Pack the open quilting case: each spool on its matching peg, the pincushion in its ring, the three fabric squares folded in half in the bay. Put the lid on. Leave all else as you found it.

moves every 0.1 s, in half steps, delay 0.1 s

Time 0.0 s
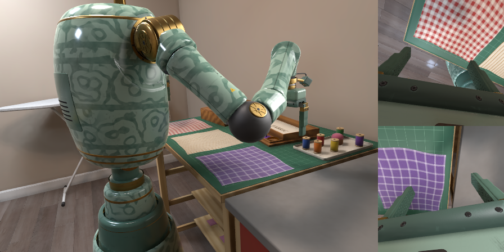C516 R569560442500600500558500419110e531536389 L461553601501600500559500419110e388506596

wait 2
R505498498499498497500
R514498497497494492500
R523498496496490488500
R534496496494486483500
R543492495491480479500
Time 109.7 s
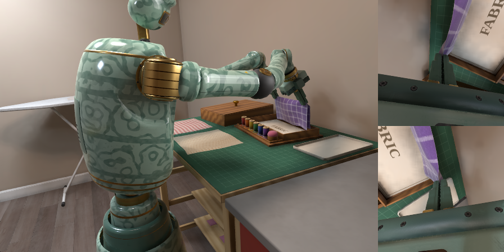C516 R618558519548587511585450520002e553524453 L605558572549587512416550480002e508530568

R491520501 L492520503
R487524501501500503500 L489524502499500502500
R483524500501500503500 L483524500499500502500
R482522497500500504500 L481522495499500504500
R479522494498500506500 L479522494498500506500
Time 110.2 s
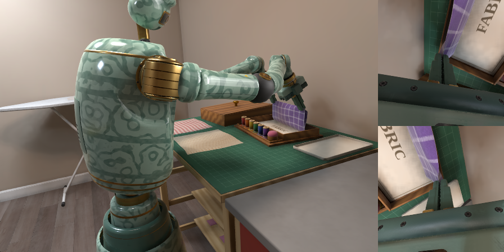C516 R615564519546588511586452520002e553528452 L602564572547588511415548480002e506534569

R479522494498500506500 L477522493500500506500
R477522493497500507500 L476524495500500506500
R476524495499500508500 L476524495499500508500
R478522496500500506500 L479522494497500507500
R479520494498500506500 L481518495498500506500
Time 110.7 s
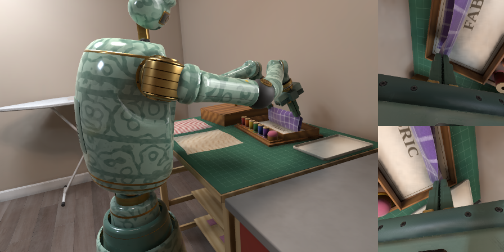C516 R609570518541591510589458521002e552533450 L596570571541591510412542479002e503539570

R481518495498500506500 L481516495498500506500
R484514496498500506500 L483516495498500506500
R488512498 L488512498
R490508498499500502500 L492508499501500503500
R494504498 L494504500
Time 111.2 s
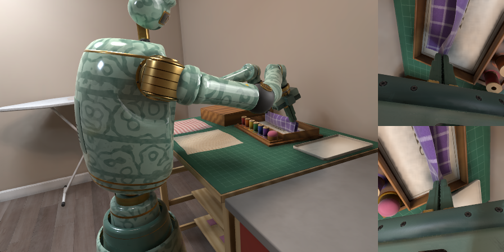C516 R605575517537593509590462521002e552535449 L592574570537592509410538478002e502541571

L496500499
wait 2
R498498499
R496502499501500503500 L496502499499500502500
R493506497 L493506497
R488510498499500502500 L489510496499500502500
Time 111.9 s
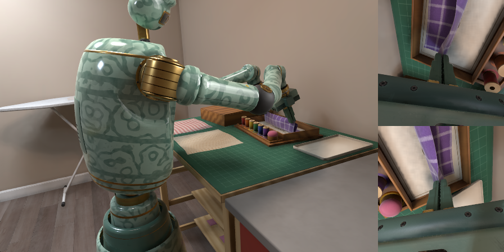C516 R605576517535593509591463521002e552536449 L592575570536593509410537478002e501542571

R484512496499500504500 L484512496499500504500
R480514496498500506500 L483514495498500506500
R481518495500500506500 L481516495498500506500
R479520494498500506500 L481520495498500506500
R479518494498500506500 L480520496500500506500
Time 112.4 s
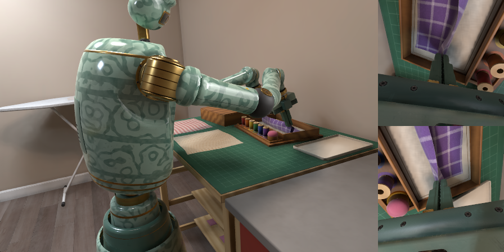C516 R600580516532594508592467522002e551539448 L588579569532594508408533478002e499545572

R478518496500500506500 L480518496500500506500
R478518496499500508500 L481518495497500507500
R481518495497500507500 L483518495497500507500
R483516495498500506500 L484516496500500506500
R486514497500500506500 L486512497500500504500
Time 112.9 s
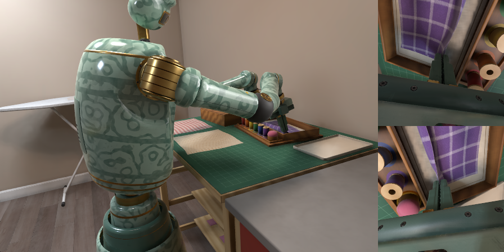C516 R595585514526596506594473522002e550542447 L583585568526596506406527477002e498547572

R488510498 L489510496499500504500
R492506499499500504500 L492506499499500504500
R494504498 L494504500
hold
hold
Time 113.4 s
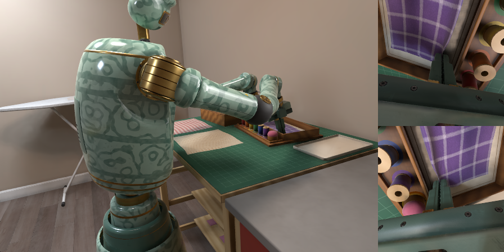C516 R593587514523597506595476522002e550543447 L581587567524597506406524477002e497548572

hold
R498500499500500500512 L498498499500500500512
hold
hold
hold
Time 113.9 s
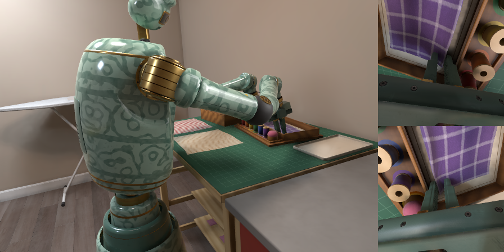C516 R593587514523597506595476522014e550543446 L581587567524597506406524477014e497548572

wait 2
R500492500 L500494500
R498486499 L500488500499500502500
R498480499499500502500 L498480499
R498476499 L496474499499500502500
R496468499499500504500 L496468499499500504500
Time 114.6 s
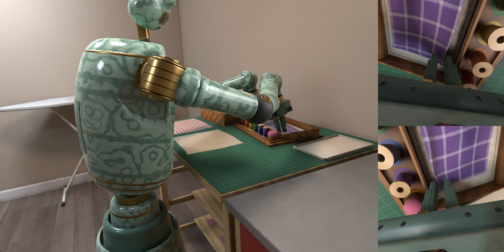C516 R593584514522597505595477522014e550541447 L581584567523597505405523477014e498547573

R494462498500500504506 L496462499498500506506
R493458497500500504500 L493460497
R491458496499500504504 L488458498500500504505
R488464498498500506500 L487462499500500504500
R490468498 L490468498499500504500
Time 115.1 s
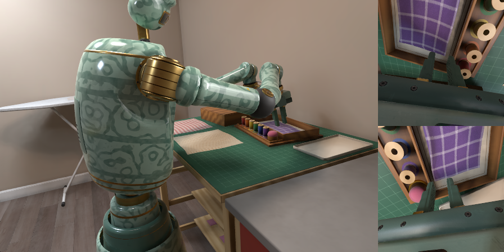C516 R591574513518598505596481523024e552537447 L579574567519598505405519477024e500542574

R493476497 L493476497499500504500
R494482498499500502500 L494482498
R496488499 L496490499
R497494501500500500503 L498494499500500500503
R498498499500500500500 L498498499
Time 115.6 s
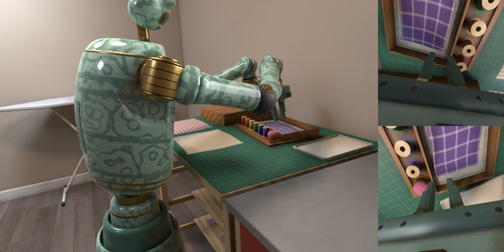C516 R590570513517598504596483523027e553535447 L577570567517598504404518477027e500540574

R498500499
hold
hold
R488498498 L486498499
R475498497499498502500 L473498498499500502500
R463498496499498504500 L459498495499498504500
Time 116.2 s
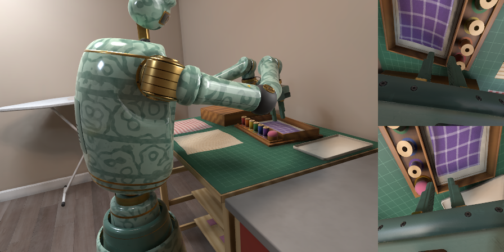C516 R587570513516599504596483523027e553535446 L575570566517598504404517477027e498541576

R455498495499498504504 L449498493498498506504
R442498495499498504500 L434498494498498506500
R431498495500496506500 L424496492500496506500
R424498492499496508500 L416496491497496507500
R422498491497496507504 L412498489497496507504
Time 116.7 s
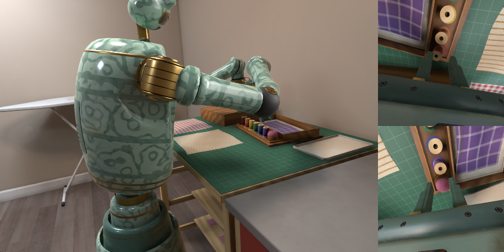C516 R572570511512599504596488526031e554536442 L558569564513599503404513474031e488542587

R422496491497498507500 L411498491496496509500
R421496493499496508500 L411498491496496509500e449486542
R421498493499496508500 L412496489496496509500e449486538
R423498494497496507505 L414496490499496508505e449484536
R423496494497496507500 L413496492497496507500e448480534
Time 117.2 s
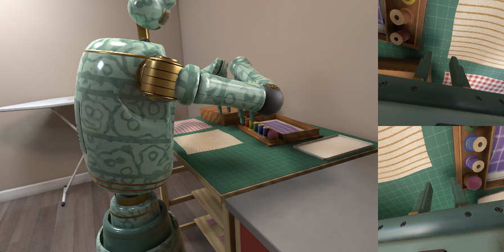C516 R551569509506600502595494530040e556533440 L535569562507600502405507470040e474538598

R421496493497496507500 L411498491496496509500e447482531
R421500493499496508500 L412500489496496509500
R422504491499496508500 L414502488497496507500
R427512489 L423510487498498506500
R436518488499500502503e495512509 L432518486499500504503
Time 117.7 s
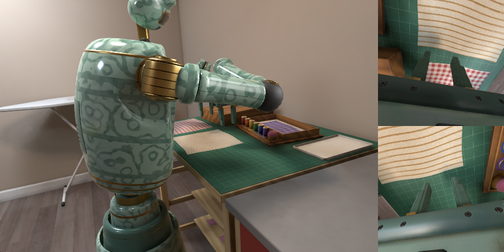C516 R531570507500600501594499533040e556532442 L513570560501600500405501467040e460534605

R447520488e493520508 L445522487
R457518490 L457518490
R471514493 L469514492
R481510495 L481508495
L491504496
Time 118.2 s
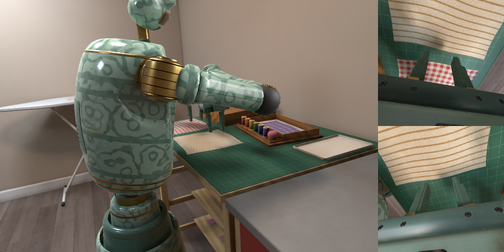C516 R521575505500600500595500533043e554535443 L503575557500600500405500467043e452536606

R496500499
L498500499
hold
R500502500 L500500500
R498510499 L500510500
R497522497 L499522497
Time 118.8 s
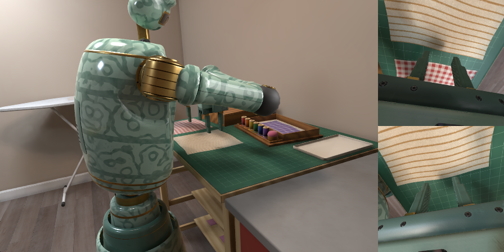C516 R521576505500600500595500533043e554536443 L503576557500600500405500467043e452536606

R497530497 L497532497
R497536497500502500500 L499536497500502500500e489530489
R497538497 L499538497e490534487
R495540496 L499538497
R495536496500502500500e485538490 L499536497501502498500
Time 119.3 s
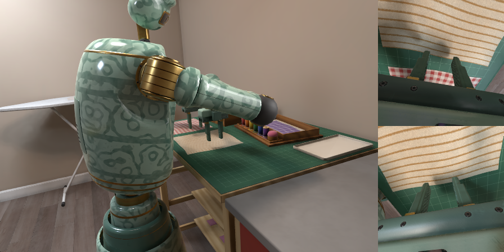C516 R520585504500600500595500532043e551544441 L503585557500600500405500468043e449544604

R497530497 L499530497
R497524497 L499524497
R497518497 L498518499
R498512499 L498512499
R498506499 L498508499
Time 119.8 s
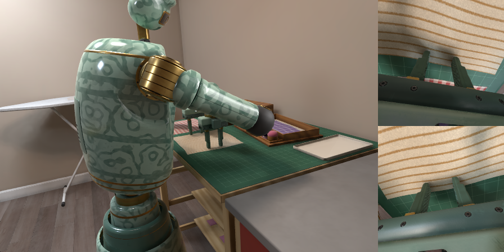C516 R520591504500600500595500531043e549550439 L502592556500600500405500469043e447547602

R498502499
L501502498499500502497
L501502498499500502496
L498502499
R500500500500500500497 L496502499500502500503
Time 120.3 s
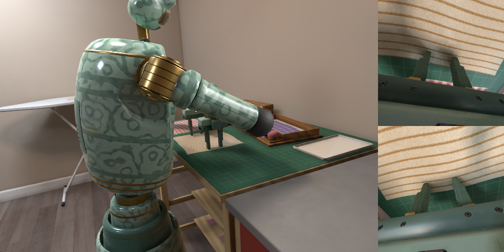C516 R520592503500600500595500531043e548550439 L503592556500600500405500469039e447547602

hold
hold
hold
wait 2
R500500500500500500493 L498502499499500502493
hold
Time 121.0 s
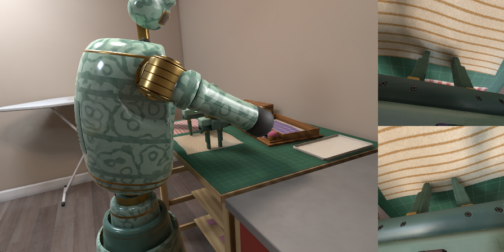C516 R520592503500600500595500531033e548550439 L503592556501600500405501470042e447547602

R500500500500500500493
hold
R500500500501500498493
L498502499500500500493
R500500500500500500493
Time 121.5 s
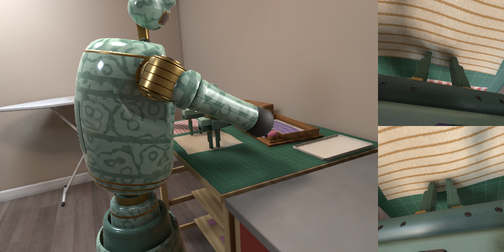C516 R520592504500600500595500531019e548550439 L503592556501600500405501470030e447547602

L498502499499500502493
R500500500500500500495
L498502499500500500493
R500500500500500500497
L498502499500500500493
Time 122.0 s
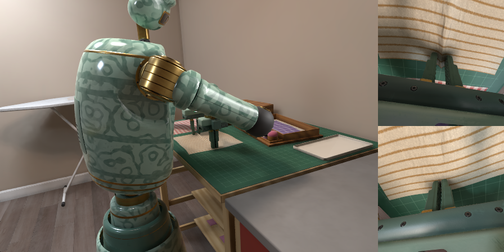C516 R520592504500600500595500531000e548550439 L503592556501600500405501470016e447547602

hold
L500502500499500502497
hold
L498502499500500500497
hold
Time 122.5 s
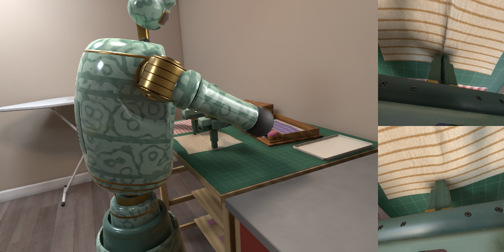C516 R520592504499600500595501531000e548550439 L503592556501600500405500470002e447547602

hold
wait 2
R498496499
R500492500
R500488500
R502488501500500500540
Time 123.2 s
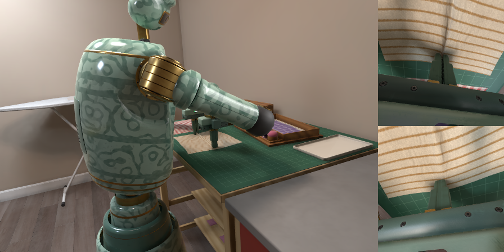C516 R520591504499600500595501531000e549549440 L503592556501600500405501470002e447547602

R502492501500500500540
R502496501500500500535
R502498501
hold
R500500500
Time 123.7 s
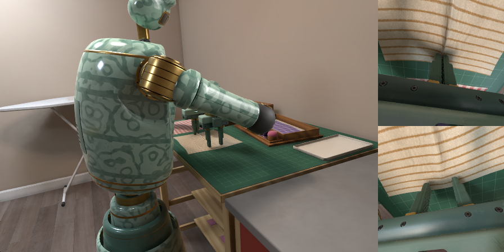C516 R520589504499600500595501531042e550548440 L503592556501600500405501470002e447547602

R500502500
R500506500
R500508500
R498508499
R498508499
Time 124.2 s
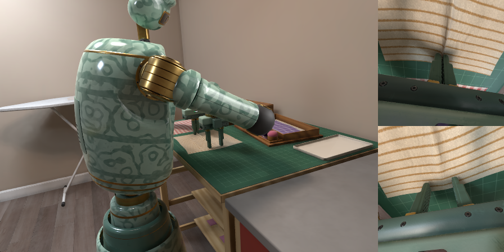C516 R520591504499600500595501531042e549549439 L503592556501600500405501470002e447547602

R500506500
R500506500
hold
hold
R501504498501502498493
hold
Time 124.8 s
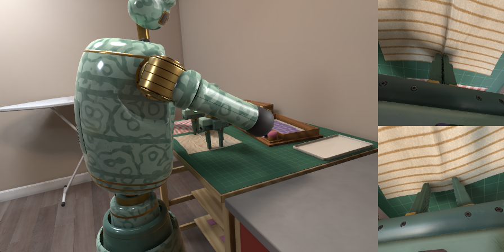C516 R520592504499600500595501531035e549550439 L503592556501600500405501470002e447547602

R502504501501500498493
hold
R502504501501500498493
hold
R503504499501500498493
